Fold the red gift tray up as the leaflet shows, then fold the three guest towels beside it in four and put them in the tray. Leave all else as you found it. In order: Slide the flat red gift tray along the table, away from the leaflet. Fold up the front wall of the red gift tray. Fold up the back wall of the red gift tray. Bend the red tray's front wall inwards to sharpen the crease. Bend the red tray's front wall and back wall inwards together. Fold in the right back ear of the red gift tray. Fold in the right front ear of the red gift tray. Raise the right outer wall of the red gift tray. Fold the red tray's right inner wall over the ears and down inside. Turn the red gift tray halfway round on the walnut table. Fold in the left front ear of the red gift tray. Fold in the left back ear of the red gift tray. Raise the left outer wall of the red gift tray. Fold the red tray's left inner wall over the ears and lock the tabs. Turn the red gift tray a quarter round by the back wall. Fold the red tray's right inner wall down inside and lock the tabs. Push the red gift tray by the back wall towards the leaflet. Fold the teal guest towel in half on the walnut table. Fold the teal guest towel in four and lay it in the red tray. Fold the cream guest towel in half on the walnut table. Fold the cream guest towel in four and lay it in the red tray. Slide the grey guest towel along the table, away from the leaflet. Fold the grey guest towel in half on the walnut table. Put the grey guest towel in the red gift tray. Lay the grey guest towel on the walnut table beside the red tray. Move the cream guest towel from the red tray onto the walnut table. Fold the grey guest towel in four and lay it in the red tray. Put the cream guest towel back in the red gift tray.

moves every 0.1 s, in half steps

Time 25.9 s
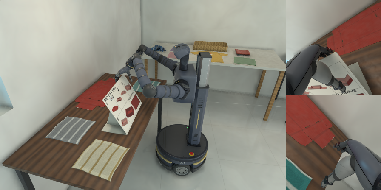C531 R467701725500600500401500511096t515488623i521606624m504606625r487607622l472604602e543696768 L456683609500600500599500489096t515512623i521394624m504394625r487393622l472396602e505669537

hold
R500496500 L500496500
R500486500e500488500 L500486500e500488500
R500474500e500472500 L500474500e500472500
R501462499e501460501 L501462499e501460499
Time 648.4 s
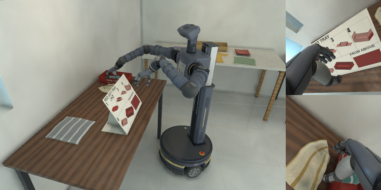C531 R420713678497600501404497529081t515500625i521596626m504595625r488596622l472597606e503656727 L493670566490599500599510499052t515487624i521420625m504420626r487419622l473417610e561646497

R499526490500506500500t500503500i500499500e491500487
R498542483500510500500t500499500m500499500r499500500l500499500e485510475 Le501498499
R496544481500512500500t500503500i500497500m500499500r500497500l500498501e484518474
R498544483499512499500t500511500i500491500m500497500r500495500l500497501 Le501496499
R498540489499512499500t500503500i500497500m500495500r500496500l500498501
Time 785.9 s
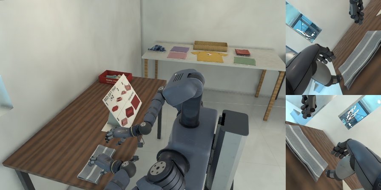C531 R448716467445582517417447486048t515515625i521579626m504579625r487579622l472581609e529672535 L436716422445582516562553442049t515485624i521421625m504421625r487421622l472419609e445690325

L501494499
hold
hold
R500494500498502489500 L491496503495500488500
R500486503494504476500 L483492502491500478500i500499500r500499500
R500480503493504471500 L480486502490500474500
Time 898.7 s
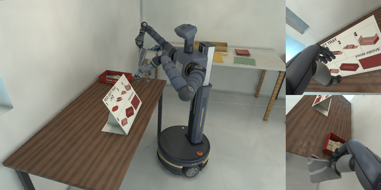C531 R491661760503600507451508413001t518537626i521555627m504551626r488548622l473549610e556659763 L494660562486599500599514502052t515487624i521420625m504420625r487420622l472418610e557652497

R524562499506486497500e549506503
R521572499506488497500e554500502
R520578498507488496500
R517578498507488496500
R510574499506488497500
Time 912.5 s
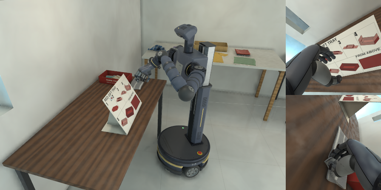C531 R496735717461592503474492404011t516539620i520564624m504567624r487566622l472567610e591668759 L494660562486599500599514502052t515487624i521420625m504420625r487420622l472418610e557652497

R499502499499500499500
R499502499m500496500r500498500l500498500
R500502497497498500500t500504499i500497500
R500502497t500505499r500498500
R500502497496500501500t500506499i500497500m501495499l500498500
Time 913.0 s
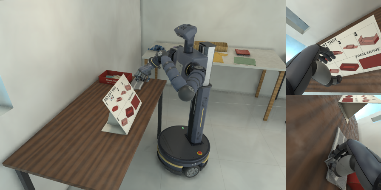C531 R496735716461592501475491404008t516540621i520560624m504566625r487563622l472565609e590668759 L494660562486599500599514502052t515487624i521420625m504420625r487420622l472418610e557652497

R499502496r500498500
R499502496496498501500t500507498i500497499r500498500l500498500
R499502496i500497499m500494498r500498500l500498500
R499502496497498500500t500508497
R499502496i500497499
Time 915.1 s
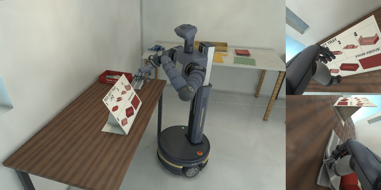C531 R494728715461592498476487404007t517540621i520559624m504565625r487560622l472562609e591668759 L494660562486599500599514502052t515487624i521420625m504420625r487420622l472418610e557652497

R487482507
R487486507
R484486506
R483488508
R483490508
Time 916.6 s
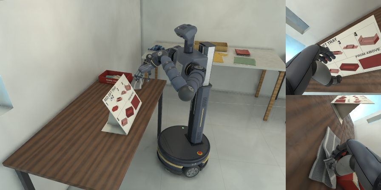C531 R489726718461592498476487404007t517540621i520559624m504565625r487560622l472562609e586669760 L494660562486599500599514502052t515487624i521420625m504420625r487420622l472418610e557652497

R511518498
R509516497
R507514499
R507514499
R507514499
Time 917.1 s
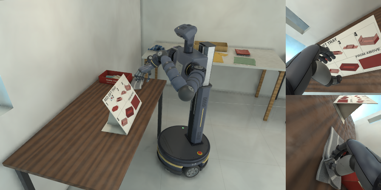C531 R491730718461592498476487404007t517540621i520559624m504565625r487560622l472562609e588669759 L494660562486599500599514502052t515487624i521420625m504420625r487420622l472418610e557652497

R504512499
R503510500
R503508500
R501506499
hold
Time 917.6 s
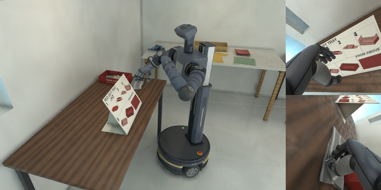C531 R492733717461592498476487404007t517540621i520559624m504565625r487560622l472562609e588670759 L494660562486599500599514502052t515487624i521420625m504420625r487420622l472418610e557652497

R500500500
hold
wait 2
R499498501503502500500t500507498
R501498504504502499500t499503499i500499500m500496499r500501500l500501500
R503498506504502499500t499493502i501505501m501500500r500506500l500506500
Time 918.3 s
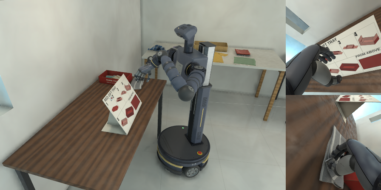C531 R492732718461592500475489404008t517539622i520560624m504565625r487560622l472562609e588669759 L494660562486599500599514502052t515487624i521420625m504420625r487420622l472418610e557652497

R503498506504502499500t498487503i501508502m500503501r500508500l500508500
R501498507504502499500t498487502m500503500r500507500l500507500
R501496507504502499500t499487501i500508501m500507500r500507500l500507500
R501494507504502499500t500495500i500503500m500502500r500502500l500503500
R503488506504502499500t500493500i500507500m500506500r500507500l500507500
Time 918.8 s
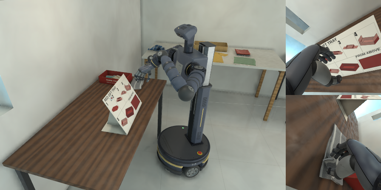C531 R493731720462592504473493404032t515523624i521570626m504570625r487570622l472572609e588667760 L494660562486599500599514502052t515487624i521420625m504420625r487420622l472418610e557652497

R504482507504502499500t500497500i500503500m500502500r500503500l500503500
R503474506504502499500t500494500i500506500m500507500r500507500l500507500
R500468503504500499500t500497500i500502500m500503500r500503500l500503500
R496466493502500493500t500495500i500504500m500505500r500505500l500504500
R491466481501502486500i500503500
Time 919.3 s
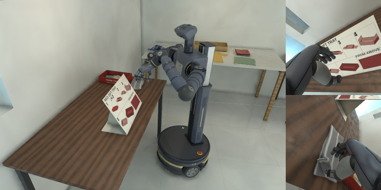C531 R493724720466594507472497404045t514517624i521576626m504577625r487578622l472580610e589664760 L494660562486599500599514502052t515487624i521420625m504420625r487420622l472418610e557652497

R485468475499502484500i500504500m500503500r500503500l500503500
R484468477498500483500t501497500i500503500m500503500r500503500l500503500e456494511
R485468478498500483500m500502500r500502500
R484468480498502486500i500502500m500502500r500502500l501502500
R482468481496502484500t500499500
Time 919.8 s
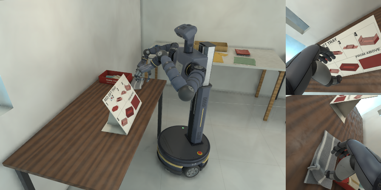C531 R489715714480598506470500405052t515513624i521580626m504581625r487581622l472583610e577661763 L494660562486599500599514502052t515487624i521420625m504420625r487420622l472418610e557651497

R481468479495500483500t500498500i500502500m500502500r500502500l500501500
R479468481494500481500m500501500
R478470482494500481500t500498500i500502500m500502500r500502500l500502500
R477470484495500483500m500501500
R476470486496500484500
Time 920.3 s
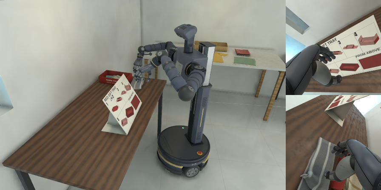C531 R484707709497600501471500404057t515511624i521583626m504583625r487584622l473586610e563659764 L494660562486599500599514502052t515487624i521420625m504420625r487420622l472418610e557652497

R486482491496500490500
R494494497
R500500500
hold
R501502499t500502500i500497500m500497500r500497500l500497500
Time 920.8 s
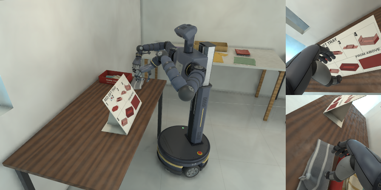C531 R483705708500600500471500404057t515511624i521583626m504583625r487584622l473586610e559658764 L494660562486599500599514502052t515487624i521420625m504420625r487420622l472418610e557651497

R510510499498500507500t500505500i500498500m500499500
R520522501497500511500t500504500i500497500m500497500r500497500l500499500
R525526501494498514500m500499500r500496500l500497500
R524526499494498514500t500507499i499495499m500497499r500494500l500494500
R521526499494498514500t500504500i500495500m500495500l500497500
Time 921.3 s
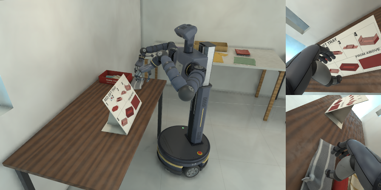C531 R488711708489599496472493404045t515518624i521578625m504579625r487577622l473579610e568659764 L494660562486599500599514502052t515487624i521420625m504420625r487420622l472418610e557651497

R521528499494498514500t500504500i500495500r500495500l500497500e545516496
R520526501494500514500t500503500i500496500m500496500l500497500
R520524501494500514500i500495500m500495500r500495500
R520526501494498514500t500503500i500495500m500495500l500497500
R518526502494498514500t500503500i500495500m500495500r500495500l500497500
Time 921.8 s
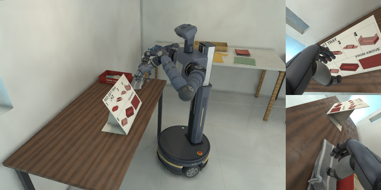C531 R492718708477597490475484405033t515522624i521570625m504571625r487570622l473575610e579663762 L494660562486599500599514502052t515487624i521420625m504420625r487420622l472418610e557651497

R515526502494498514500t500503500i500496500m500495500l500497500
R515526502494498514500t500503500i500495500m500495500r500496500l500496500
R514526503495498513500t500503500m500496500l500496500
R515528505497498511500t500503500i500496500m500496500r500496500l500496500
R515528505497498511500t499504500m500497500l500495500
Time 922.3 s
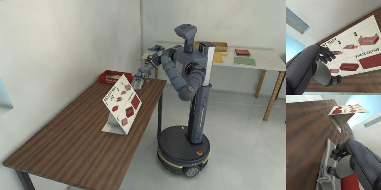C531 R496725709466593485479477405022t516527624i521564625m504564625r487565622l472569610e588667760 L494660562486599500599514502052t515487624i521420625m504420625r487420622l472418610e557651497

R514526506495498513500i500497500m500496500r500496500l500495500
R512524508495498513500t500504500l500495500
R510522507497498511500t500504500i500498500
R505520506498498507500t501500500
R501518507498498504500t500504499i500496499m500498500
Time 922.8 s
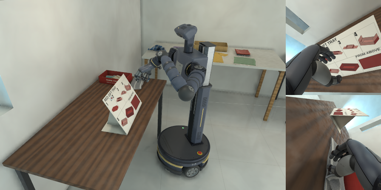C531 R498731710457588481483472406015t515531624i521561625m504561625r487561622l472564610e594674756 L494660562486599500599514502052t515487624i521420625m504420625r487420622l472418610e557651497

R500514508t500502500i500499500m500499500
R500512508t500505499i500498499
R501508510t501510498i500495499m500498499
R501504510t500499500i500501500m500501500
R500500511t499497501i500503501
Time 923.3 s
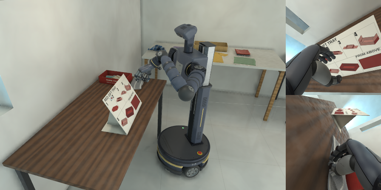C531 R498734713457588481483471406007t516537623i521558625m504560625r487561622l472564610e594675756 L494660562486599500599514502052t515487624i521420625m504420625r487420622l472418610e557651497

R497500514
R497498517
R497498517
R498498515
R498500515
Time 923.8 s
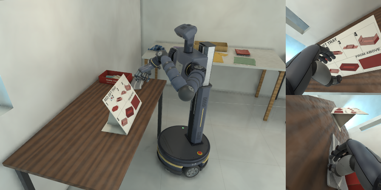C531 R497733717457588481483471406012t515534624i521560625m504561625r487561622l472564610e594676756 L494660562486599500599514502052t515487624i521420625m504420625r487420622l472418610e557651497

R498498518
R498498518
R498498518
R499498517
R501498518
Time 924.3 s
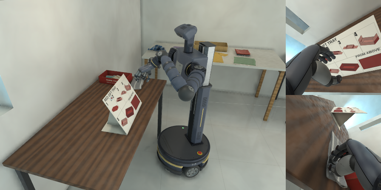C531 R497733722457588481483471406012t515534624i521560625m504561625r487561622l472564610e594676756 L494660562486599500599514502052t515487624i521420625m504420625r487420622l472418610e557651497

R501498518
R499492517
R499486517t500499500
R499480514501502499500
R500474508503502497500t500498500i500502500m500501500r500501500l500501500
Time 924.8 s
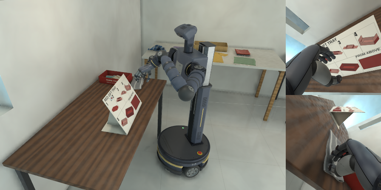C531 R497729726457589482482472406013t515533624i521560625m504561625r487561622l472564610e594675756 L494660562486599500599514502052t515487624i521420625m504420625r487420622l472418610e557651497

R500468497504502493500
R498466489506502489500t500498500i500503500m500502500r500503500l500502500
R496464481506504489500m500502500r500502500
R495462474507504490500t500497500i500502500m500503500r500503500l500503500
R496458466509504489500
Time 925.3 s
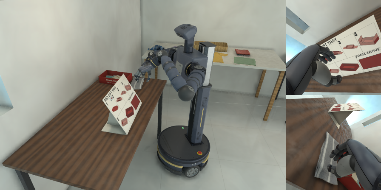C531 R496720722465593488478480405019t515530624i521564625m504564625r487565622l472567610e593668758 L494660562486599500599514502052t515487624i521420625m504420625r487420622l472418610e557651497

R497458462507504490500
R498472474504502493500
hold
hold
hold
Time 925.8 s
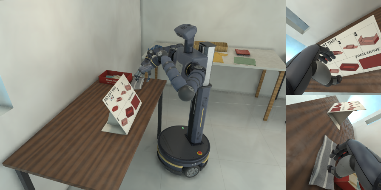C531 R496715718469595492476484404021t514528624i521564625m504565625r487566622l472568610e590663759 L494660562486599500599514502052t515487624i521420625m504420625r487420622l472418610e557651497

hold
hold
R474482502500502497500t501498500i500503500m500502500r500502500l500502500e476498509
R449464501503504494500t501496500i500505500m500504500r500504500l500504500e444492516
R438458501506506492500t500496500m500504500r500504500l500504500e433484519
R441462501506506492500t500496500i500504500m500504500r500504500l500504500e432482514
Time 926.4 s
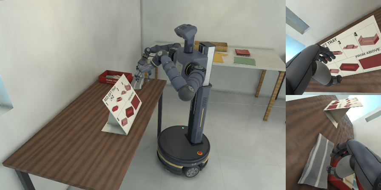C531 R488709718472596494473486405028t515525624i521569625m504568625r487569622l472571610e581661762 L494660562486599500599514502052t515487624i521420625m504420625r487420622l472418610e557652497

R445468499504506493500t500496500i500504500m500504500r500504500l500504500e436488510
R446474498503506494500t500496500m500504500r500504500l500504500
R448486499503504494500t500496500i500503500m500503500r500503500
R449496498504502496500t500496500i500503500m500503500r500503500l500503499
R452500495503502497500
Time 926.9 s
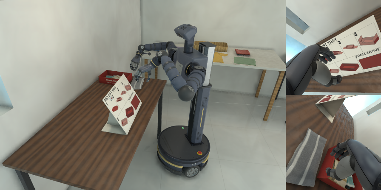C531 R474704718478598499468492406039t515520624i521574625m504574625r487574622l472576609e564658764 L494660562486599500599514502052t515487624i521420625m504420625r487420622l472418610e557652497

R454500494t500497500i500503500m500503500r500503500l500503500
R455500496501500499500
R456502494503500497500t500498500i500503500m500503500r500503500l500503500
R458502493
R459502491501500499500t500498500i500502500m500502500r500502500l500502500
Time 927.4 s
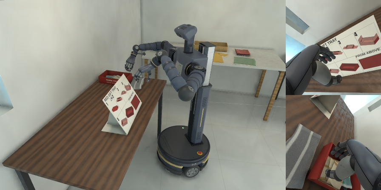C531 R461705716480598500467494406046t515517624i521578625m504578625r487578622l472580609e551656763 L494660562486599500599514502052t515487624i521420625m504420625r487420622l472418610e557652497

R461504490501500499500t500498500
R461506490503502497500t500497500i500502500m500502500r500502500l500502500
R462508489
R468508489501500499500
R480506494
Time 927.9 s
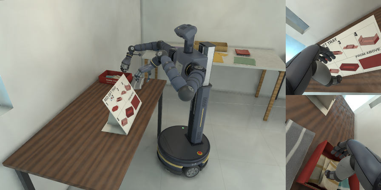C531 R451706714483598502467496406051t515514624i521580625m504580625r487580622l472582609e540655760 L494660562486599500599514502052t515487624i521420625m504420625r487420622l472418610e557652497

hold
hold
hold
R497520503500500497500t500501500i500499500m500499500r500499500l500499500
R493540507499500493500m501500500r500498500l500498500
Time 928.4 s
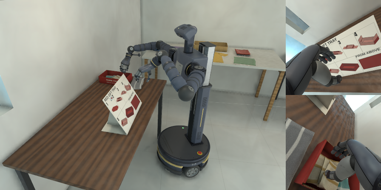C531 R450708714483599502467496406051t515514624i521580625m504580625r487580622l472582609e538655759 L494660562486599500599514502052t515487624i521420625m504420625r487420622l472418610e557652497

R494548508497500491500t501506500i500497500m500499500
R494546508497500494500t500502500i500498500m500498500r500498500l500498500
R496542507497500494500t501506500i500497500
R497536503497500494500t500499500i500499500m500498500
R499534501499500496500t500499500
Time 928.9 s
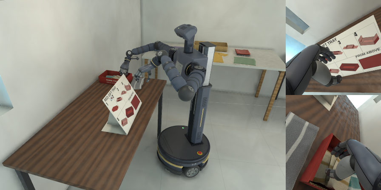C531 R449720715490599500467496406043t515519624i521576625m504578625r487578622l472580609e533656758 L494660562486599500599514502052t515487624i521420625m504420625r487420622l472418610e557652497

R499534501t500498500m500499500r500499500
R500530503499500499500
R501528501t500501500i500499500l500499500
R500526500i500499500
R500524500501500499500i499500500
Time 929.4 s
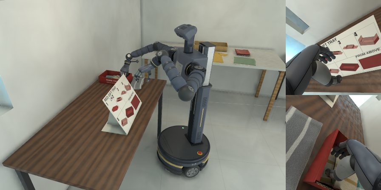C531 R449728716491600499467496406044t515517624i521576625m504577625r487577622l472579609e531657756 L494660562486599500599514502052t515487624i521420625m504420625r487420622l472418610e557652497

R500518500i500501500
R500514500e494496500
R501512501e496494498
R500510500
R501512499
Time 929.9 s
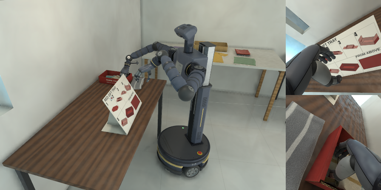C531 R449732716492600500467497406044t515518624i521577625m504577625r487577622l472579609e530657756 L494660562486599500599514502052t515487624i521420625m504420625r487420622l472418610e557651497

R501510499
R500506500t500499500
R500506500i500499500
hold
hold
R500506500499500501500t500502500i500497500m500497500r500497500l500497500
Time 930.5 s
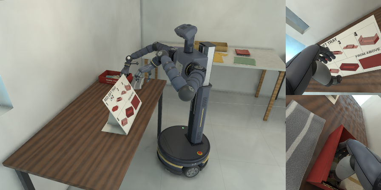C531 R449733716492600500466497406044t515517624i521576625m504576625r487577622l472579609e529657756 L494660562486599500599514502052t515487624i521420625m504420625r487420622l472418610e557651497

R501506501500500503500t501507500i500496500m500498500r500494500l500494500
R501504501500500503500t501516498i500492499m500496500
Rt502523495i500489498m500495499r500495500l501496500
Rt502521495i500489498m500494499r500496500l501496500
Rt502514496i500491498m500493499r500495500l500495500
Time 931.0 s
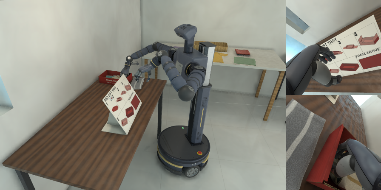C531 R449733716490600499466496406013t516539620i521564624m504569624r487569622l473571609e530657756 L494660562486599500599514502052t515487624i521420625m504420625r487420622l472418610e557652497

Rt501508498i500493498m500494499r500495500l500494500
Rt500503500i500495499r500495500l500495500
Rt500499501i500497500m500498500r500495500l500496500
Rt499496502i500499501l500497500
Rm500499501r500496500l500497500
hold
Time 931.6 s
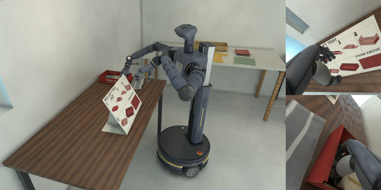C531 R449733715490600499466496406011t516537622i521562624m504564624r487563622l472564609e530657756 L494660562486599500599514502052t515487624i521420625m504420625r487420622l472418610e557651497

R501502501497500500500t500499501i500498500m500499501r500497500l500498500
Rt500504499i500496499m500498500r500497499l500498500
R501502501t500505499i500495499m500497500
Rt500505499m500497499
Ri499495499r501498500l500499500
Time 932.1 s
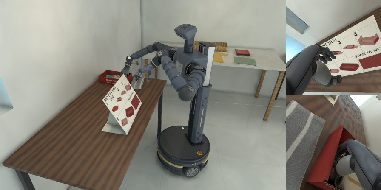C531 R449733716490599498466495406008t516538622i521560625m504562624r487559622l472561609e530657756 L494660562486599500599514502052t515487624i521420625m504420625r487420622l472418610e557651497

Rt501505499m500497499r501497500l500498500
R500500500
Ri500495499r500498500
Rt501506498r500498500l500499500
Ri500494498
R500500500m500497499l500499500
R499496501
R499492501
R497488503
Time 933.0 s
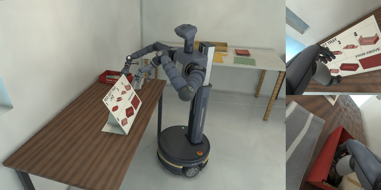C531 R449732716490600498466495406006t516539622i521560625m504560624r488557622l472558609e530657756 L494660562486599500599514502052t515487624i521420625m504420625r487420622l472418610e557651497

R496482501
R496476501501500504500
R496472501
R494468500501500504500
R494464500501500504500
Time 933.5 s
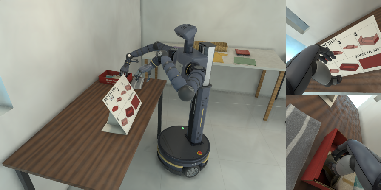C531 R448726716488599499467495406006t516539622i521560625m504560624r488557622l472558609e532656757 L494660562486599500599514502052t515487624i521420625m504420625r487420622l472418610e557651497

R493460501501500504500
R494458503501500504500
R496458501501500504500
R494456503503500506500
R494456503
